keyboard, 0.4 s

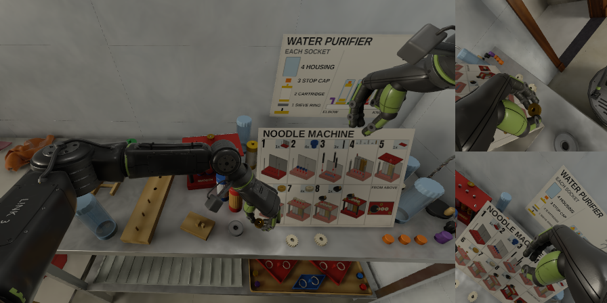R 263 225 313, 0 100 0, -15 0 99, 12, tips 15 33 124, 24 60 126, 7 61 125, -10 40 66, -22 39 59. L 85 499 253, 0 100 0, -93 0 37, 16, tips 15 -30 124, 25 -62 125, 5 -61 125, -10 -41 57, -22 -41 52. Base. Head 1 43. Camera 1402, 0 69 73, 100 0 0

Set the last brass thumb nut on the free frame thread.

L> r89 q17 x14 ring 0 -1 -1
